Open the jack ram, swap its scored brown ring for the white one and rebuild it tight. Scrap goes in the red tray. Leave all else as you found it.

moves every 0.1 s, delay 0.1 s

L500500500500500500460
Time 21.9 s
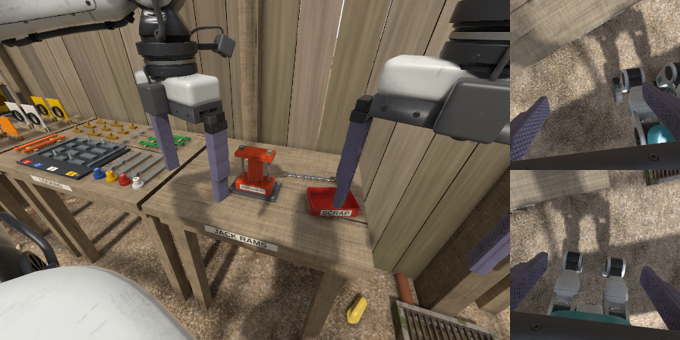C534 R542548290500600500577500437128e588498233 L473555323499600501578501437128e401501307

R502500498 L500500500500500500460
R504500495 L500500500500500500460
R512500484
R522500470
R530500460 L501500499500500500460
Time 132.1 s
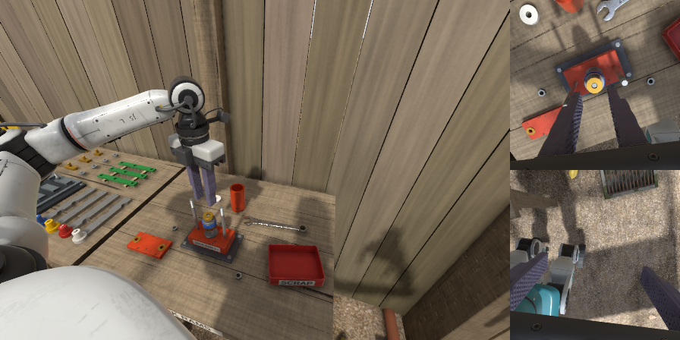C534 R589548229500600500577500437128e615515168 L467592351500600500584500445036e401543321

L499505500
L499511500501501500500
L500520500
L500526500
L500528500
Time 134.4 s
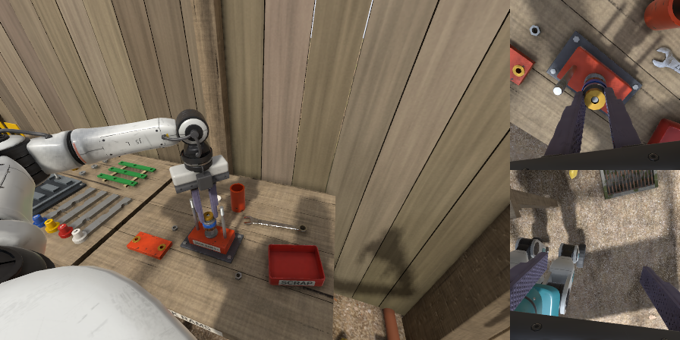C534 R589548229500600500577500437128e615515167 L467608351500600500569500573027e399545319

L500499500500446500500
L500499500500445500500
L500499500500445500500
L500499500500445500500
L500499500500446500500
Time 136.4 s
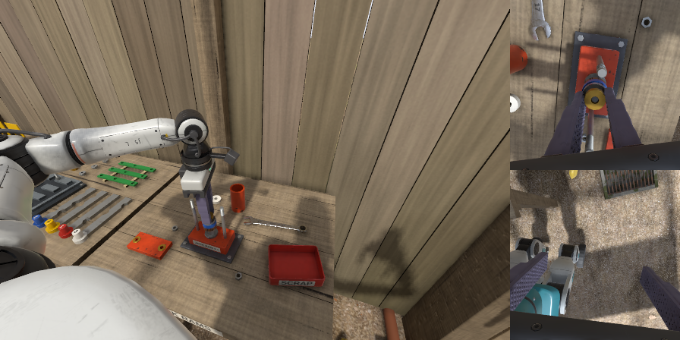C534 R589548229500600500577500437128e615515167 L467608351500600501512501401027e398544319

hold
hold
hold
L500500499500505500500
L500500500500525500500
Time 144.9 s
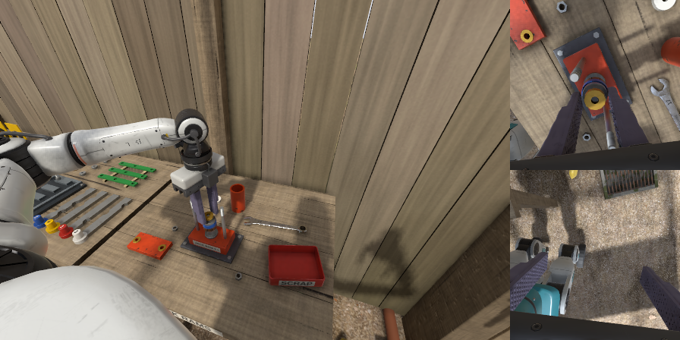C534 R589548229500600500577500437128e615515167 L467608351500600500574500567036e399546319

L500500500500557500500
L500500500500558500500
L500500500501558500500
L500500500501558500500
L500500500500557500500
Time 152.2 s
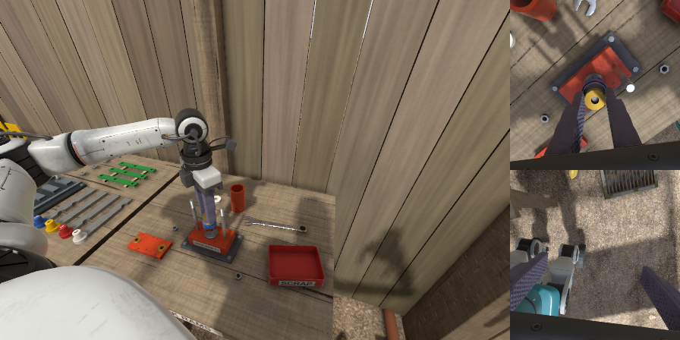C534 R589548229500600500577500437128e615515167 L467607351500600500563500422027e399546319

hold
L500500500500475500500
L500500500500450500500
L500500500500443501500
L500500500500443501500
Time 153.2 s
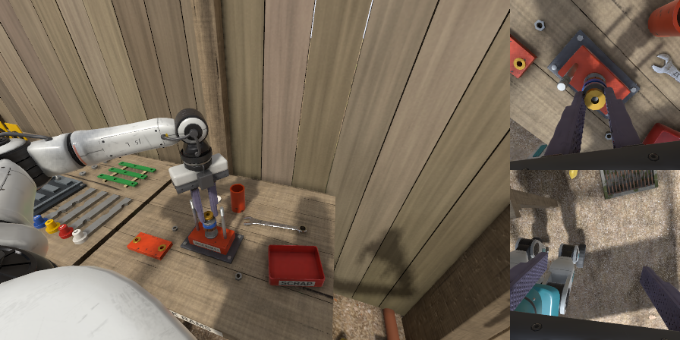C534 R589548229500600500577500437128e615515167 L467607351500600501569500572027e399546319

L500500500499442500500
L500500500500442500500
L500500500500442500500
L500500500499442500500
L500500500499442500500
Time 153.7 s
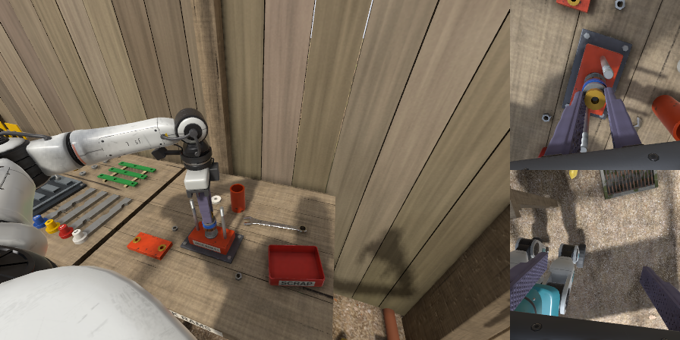C534 R589548229500600500577500437128e615515167 L467607351500600500466500594027e399546319

L500500500499443500500
L500500500500443500500
L500500501500442500500
L500500501499442500500
L500500501500442500500
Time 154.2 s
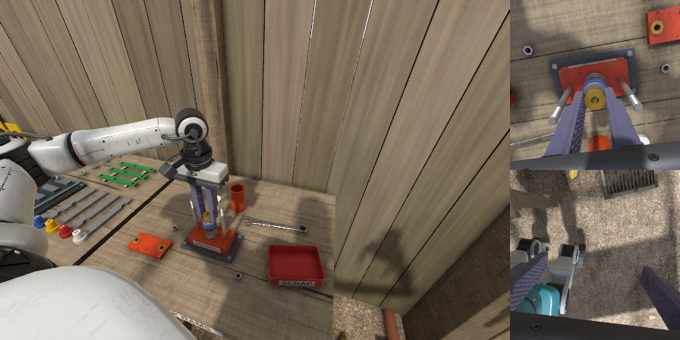C534 R589548229500600500577500437128e615515167 L467607351500600500401500512027e399546319

L500500501500442500500e499497500
L500500501500442500500
L500500501500442501500
L500500501500443501500
L500500500500443500500
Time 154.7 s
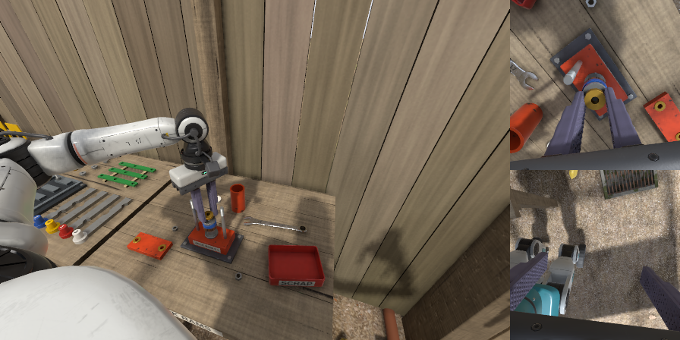C534 R589548229500600500577500437128e615515167 L467607351500600500445500417027e399546319

L500500500500442500500
L500500500500446501510
L500500500500467500509
L500500500500489500500
hold
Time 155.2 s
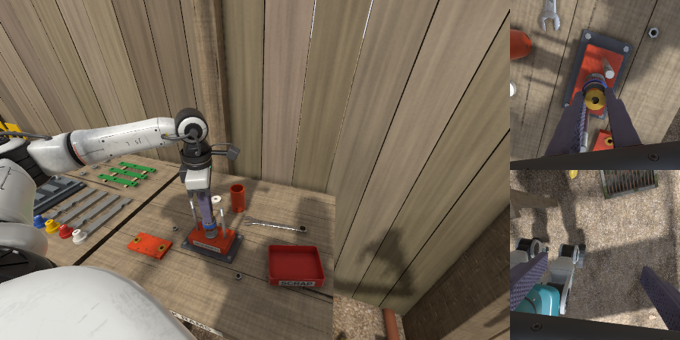C534 R589548229500600500577500437128e615515167 L467607351500600501516501401028e399546319

hold
hold
L500500500500504500500
L500500500500522500500
L500500500500541500500
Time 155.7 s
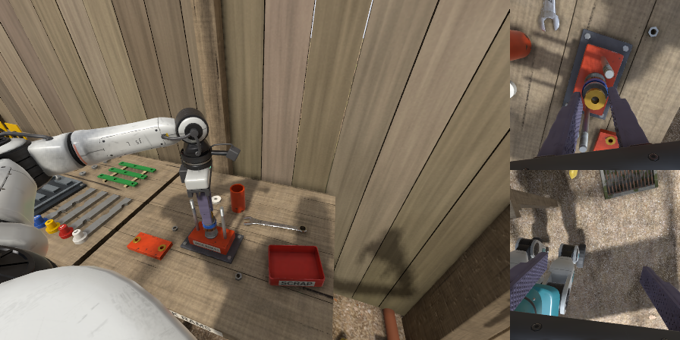C534 R589548229500600500577500437128e615515167 L467607351500600501501501400036e399546319

L500500500500549500500
L500500500500551500500
L500500500500551500500
L500500500500551500500
L500500500500551500500
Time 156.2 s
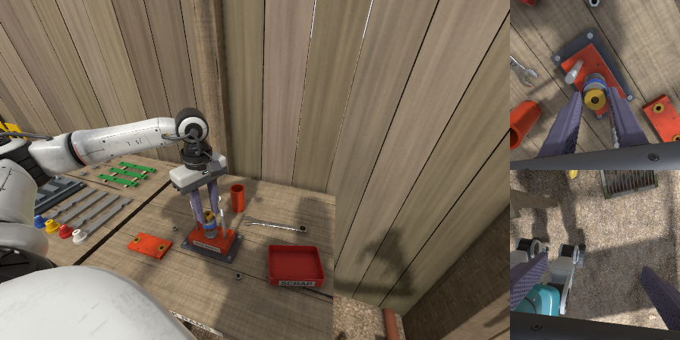C534 R589548229500600500577500437128e615515167 L467607351500600500418500443036e399546319

L500500500500551500500
L500500500500551500500
L500500500500551500500
L500500500500551500500
L500500500500551499500e499495500
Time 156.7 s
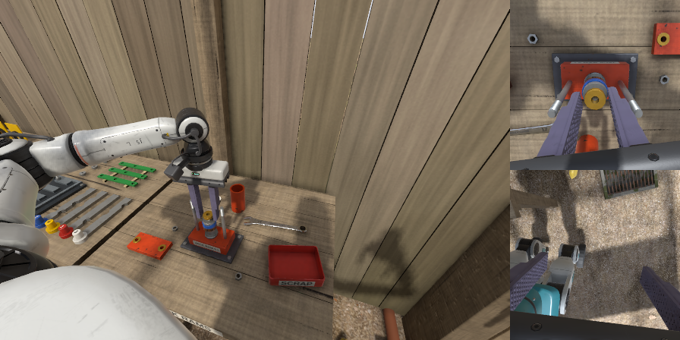C534 R589548229500600500577500437128e615515167 L467607351500600500407499536036e399546319

L500500500500551499500
L500500501500551500500
L499501500500551500500
L500500500500547500464
L500499500500529500500
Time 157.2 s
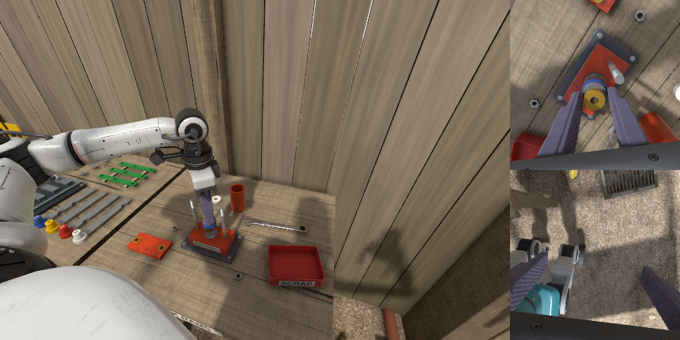C534 R589548229500600500577500437128e615515167 L466607351500600500476500597036e399546319

L500500500
L500500500500501500500
hold
hold
hold
hold
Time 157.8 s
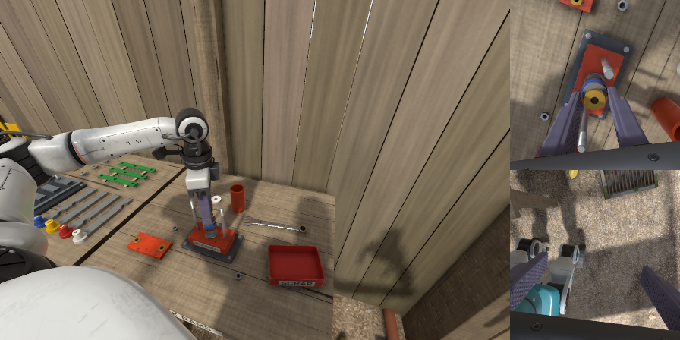C534 R589548229500600500577500437128e615515167 L467607351500600500485500599028e399546319

L500500500500496500500
L500500500500478500500
L500500500500459500500
L500500500500451500500
L500500501500449500500
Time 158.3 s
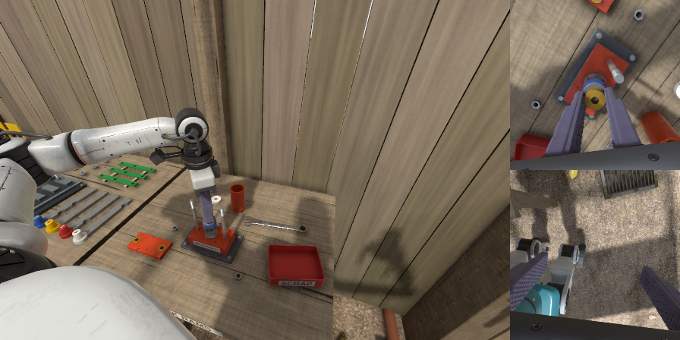C534 R589548229500600500577500437128e615515167 L467607351500600500445500584027e399546319

L500500501500449500500
L500500501500449500500
L500500501500449500500
L500500501500449500500
L500500501500449500500
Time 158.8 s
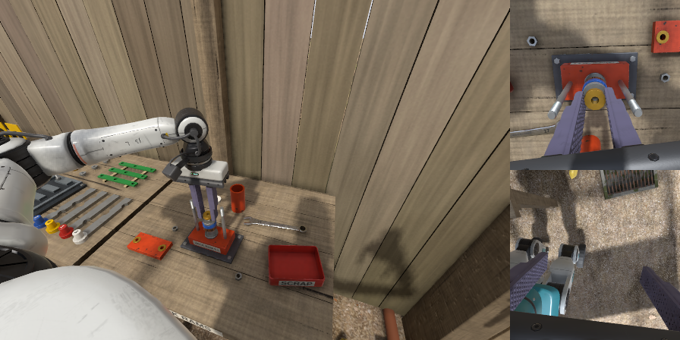C534 R589548229500600500577500437128e615515167 L467607351500600500400500501027e399546319

L500500501500449500500
L500500501500449500500
L500500501500449500500
L500500501499449500500
L500500501499452500500
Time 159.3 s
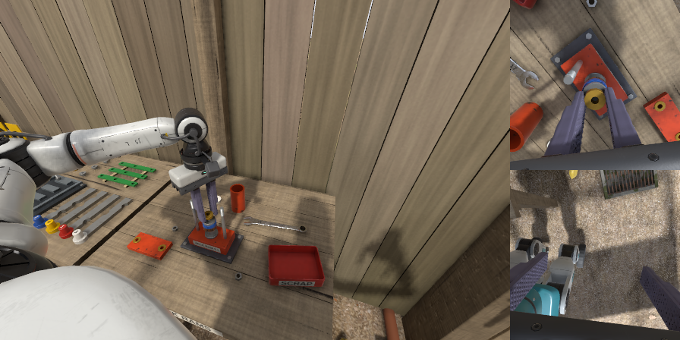C534 R589548229500600500577500437128e615515167 L467607351500600500452501412027e399546319

L500498500500470501500
L500497500
L500497500500499500500
hold
hold
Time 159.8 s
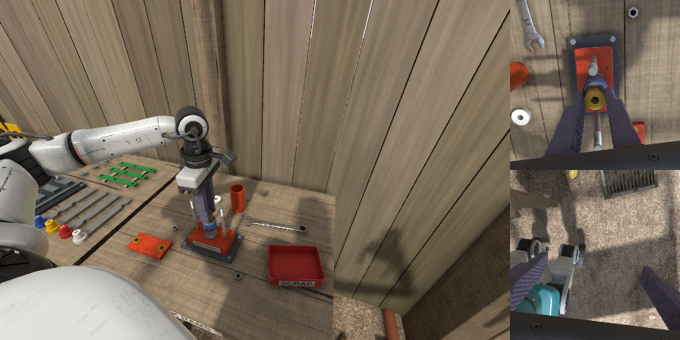C534 R589548229500600500577500437128e615515167 L467606351500600500477500403027e399546319

hold
L500499500
L499496500
L499487499500503500500
L497481497500507500500
L492487493500519500500
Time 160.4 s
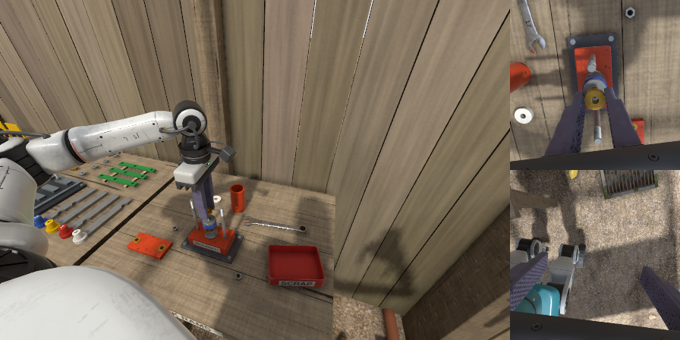C534 R589548229500600500577500437128e615515167 L466601350500600500472500404027e399545319

L487497489500532500500
L482509485500543500500
L479519482500549500500
L479529481500552500500e481479477
L479537482500552500500
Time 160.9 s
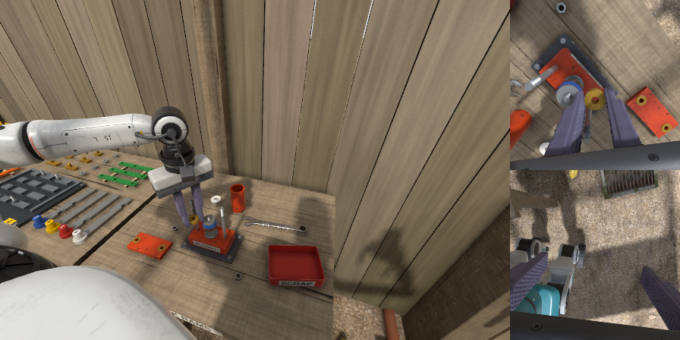C534 R589548229500600500577500437128e615515167 L456608342500600501410500456027e389534309

L480543483500550500500
L481544484500545500500
L486535489500533500500
L492524493500520500500
L497513497500509500500
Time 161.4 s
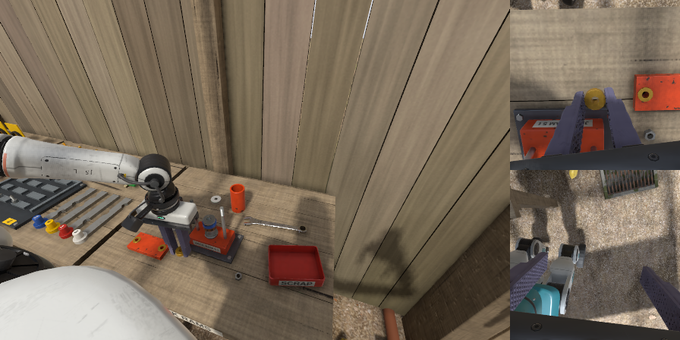C534 R589548229500600500577500437128e615515167 L448628335500600500403500525027e387529304

L499504499
hold
L500500500
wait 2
L500502500
L500505500
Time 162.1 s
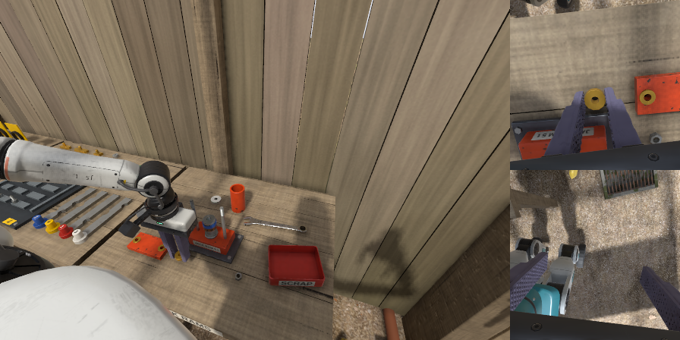C534 R589548229500600500577500437128e615515167 L448630334500600500404500527027e387530305

L500509500
L500511500
L500508500
L500504500500501500515
hold
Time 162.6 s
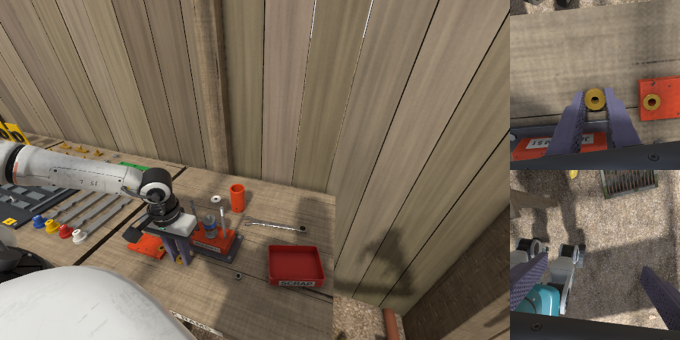C534 R589548229500600500577500437128e615515167 L448634334500600500404500528027e388531306

hold
L500500500
hold
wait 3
L500498500
L500495500500500500514
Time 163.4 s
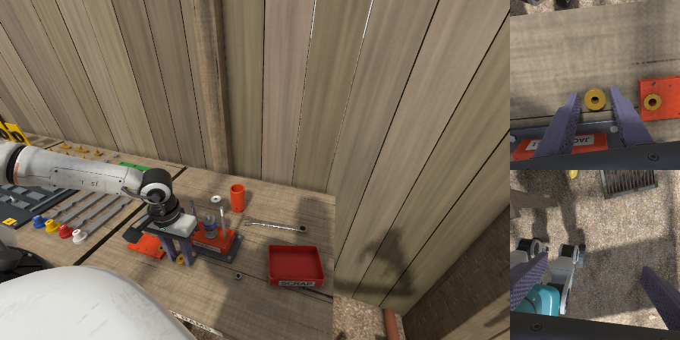C534 R589548229500600500577500437128e615515167 L447634334500600500404500528042e388531306

L501484500
L501471501500502500500
L504458504500510500500
L508450507499519500500
L512445510499527500500e498507500
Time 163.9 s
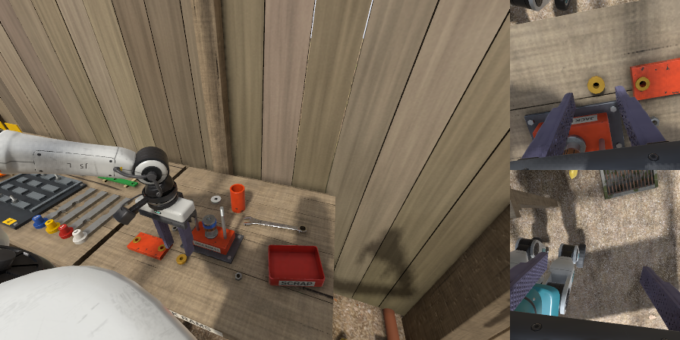C534 R589548229500600500577500437128e615515167 L449616336500600500409500542056e386527303

L515444512500534500500
L516447514500538500500
L517455515499541500500
L519473516499545500500
L520494517500548500500
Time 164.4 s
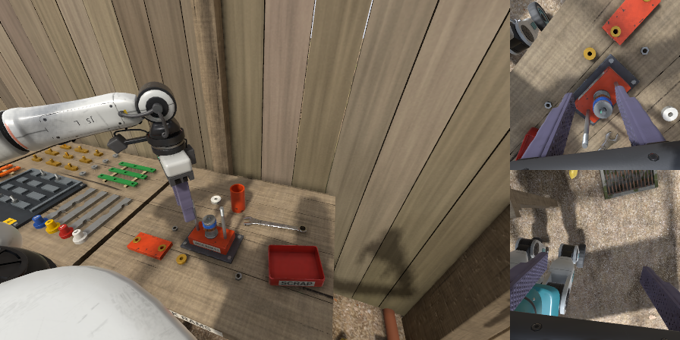C534 R589548229500600500577500437128e615515167 L458591344500600500462500592056e392537312

L520515517500548500500
L518530515500544500500
L513532511501532500500
L508525506501518500500
L503513503500508500500
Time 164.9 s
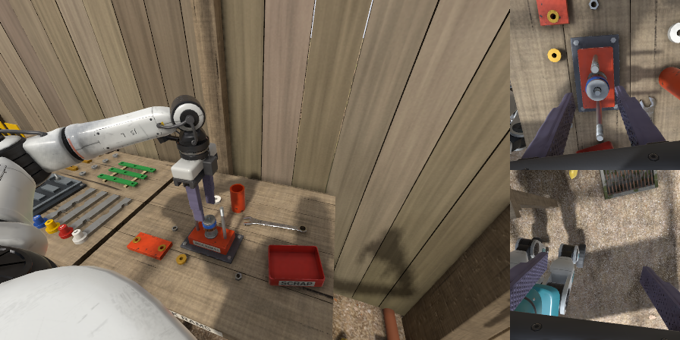C534 R589548229500600500577500437128e615515167 L466604351499600500530501595056e399546320

L501505501
hold
hold
hold
L500504500
L500509500501500499500
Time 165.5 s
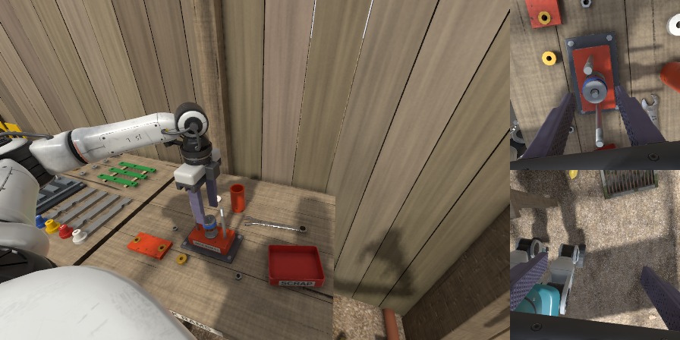C534 R589548229500600500577500437128e615515167 L467605351500600500531500595056e399546320

L499517500
L499522500500500500500
L500517500
L501509500500500500479
L500503500
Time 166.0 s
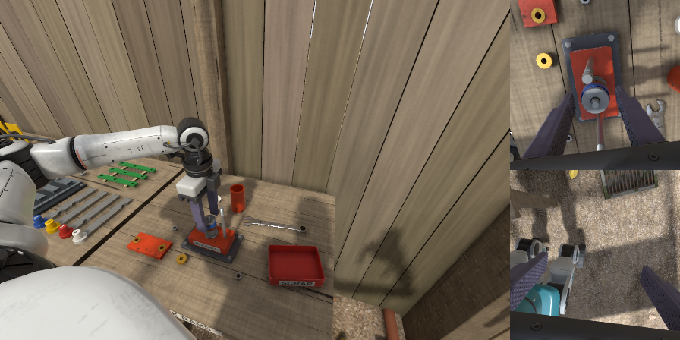C534 R589548229500600500577500437128e615515167 L466613351500600500531500595056e399547319

L500501500
hold
hold
hold
hold
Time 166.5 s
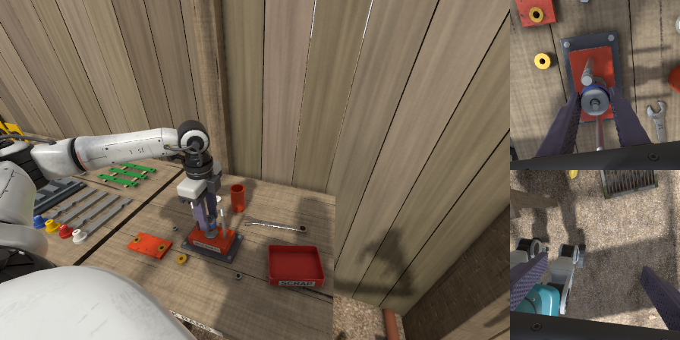C534 R589548229500600500577500437128e615515167 L466614351500600500531500595039e398547319

hold
L500499500
L500497500
L500491500
L500484500
L500475500
L501467500
